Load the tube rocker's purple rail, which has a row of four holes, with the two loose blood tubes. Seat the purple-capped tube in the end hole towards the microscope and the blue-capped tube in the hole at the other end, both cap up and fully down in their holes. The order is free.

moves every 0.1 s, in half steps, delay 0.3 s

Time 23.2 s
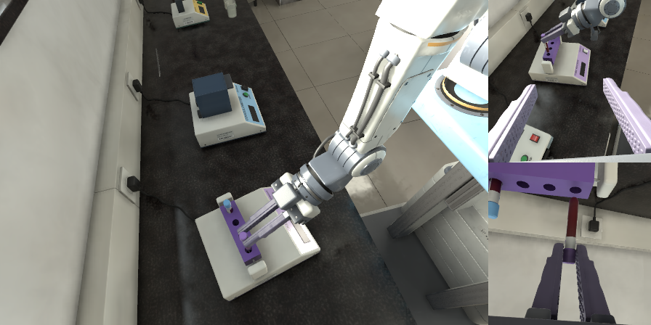C556 R485618286423552464542500409014e547513316 L553573236449556566579500561080e613488240

R500530500
R500534500
R500538500
R500536500
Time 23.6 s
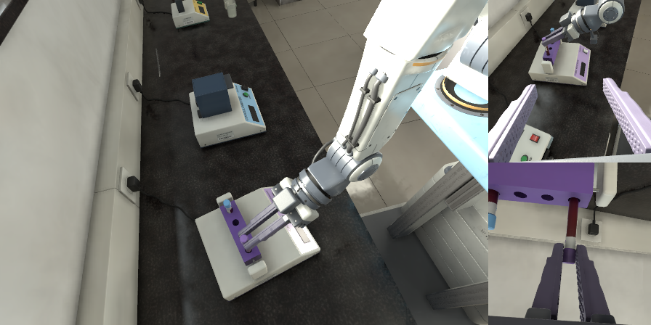C556 R485622286423552464542500409014e545516314 L553573236449555566579500561080e613488240

R500532500
R502522500
hold
hold
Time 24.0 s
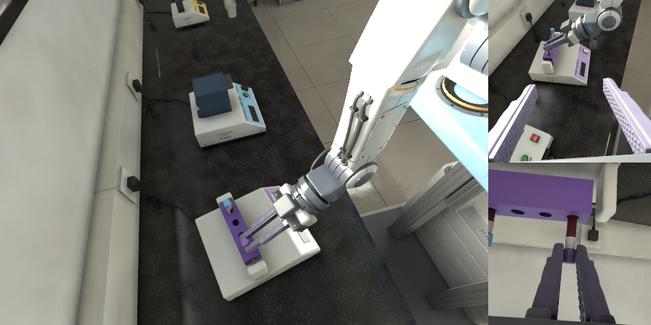C556 R485628286423552464542500409014e541522312 L553573236449555566579500561080e613488240

R500500500
hold
hold
R500500500500500500526
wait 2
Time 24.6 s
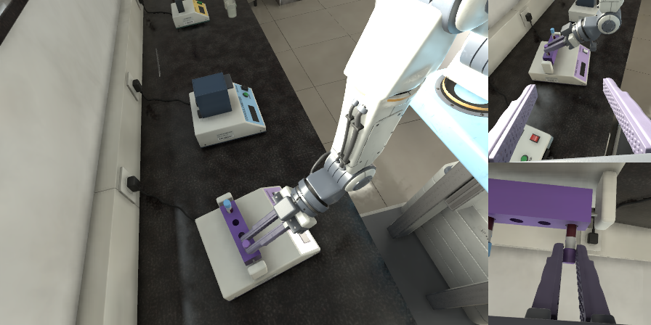C556 R486630286423552464542500409014e541523312 L553573236449555566579500561080e613488240

hold
R502492502
R506480504
R510456506
R514434506
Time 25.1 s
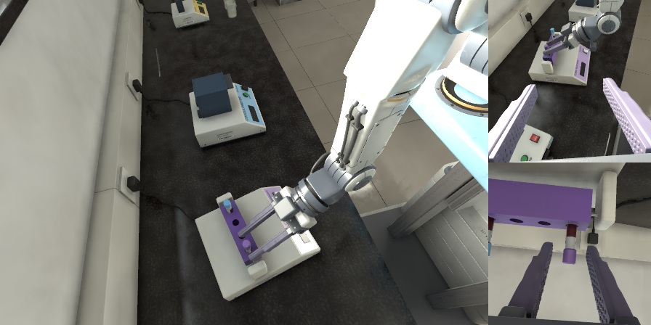C556 R486630286423552464542500409040e541523312 L553573236449555566579500561080e613488240

R516412506
R516398506
R514396508
R512406506
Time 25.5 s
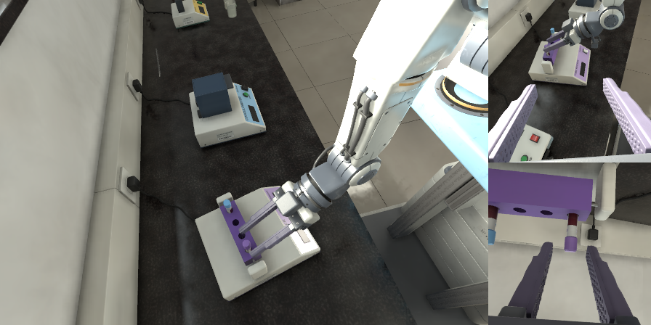C556 R487623287423552464542500409040e546515315 L553573236449555566579500561080e612488240

R510426506
R506446504
R504464502
hold
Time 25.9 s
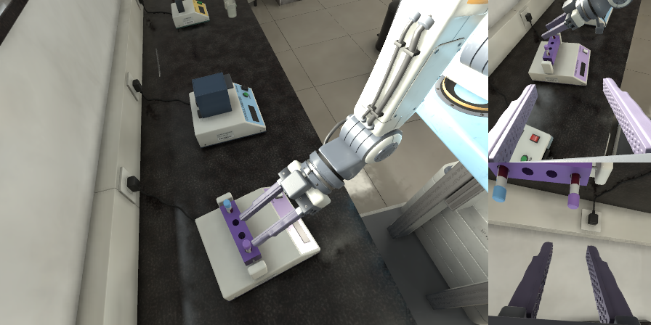C556 R489607288423552464542500409040e558502321 L553573236449555566579500561080e612488240

hold
hold
hold
hold
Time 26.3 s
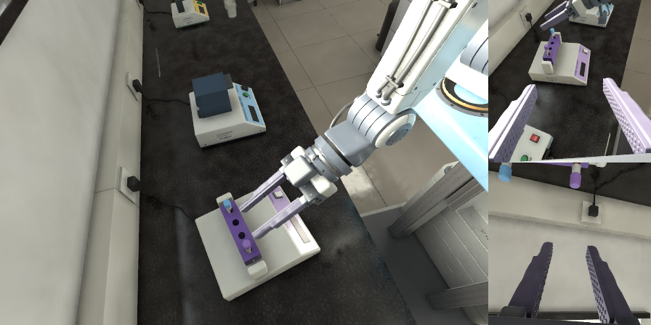C556 R490601288423552464542500409040e562499323 L553573236449555566579500561080e612488240

hold
hold
hold
hold
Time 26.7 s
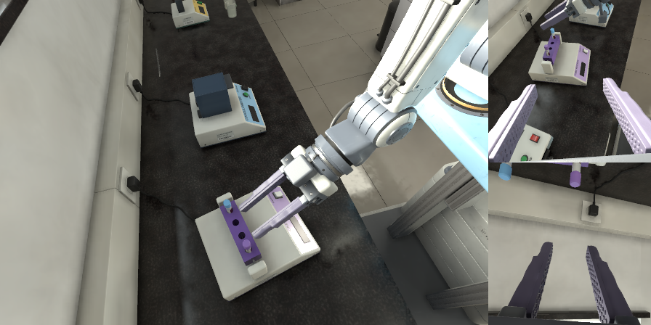C556 R490601288423552464542500409040e562499323 L553573236449555566579500561080e613488240

hold
hold
hold
hold
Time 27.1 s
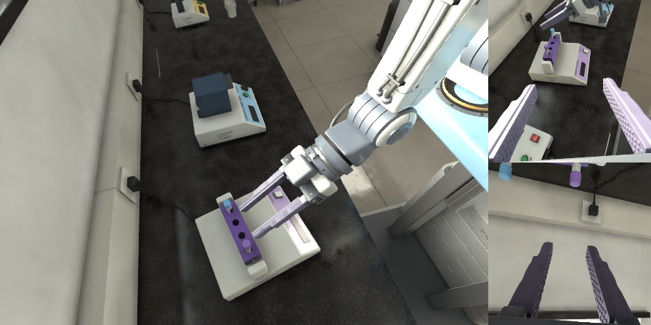C556 R490601288423552464542500409040e562499323 L553573236449555566579500561080e613488240

done
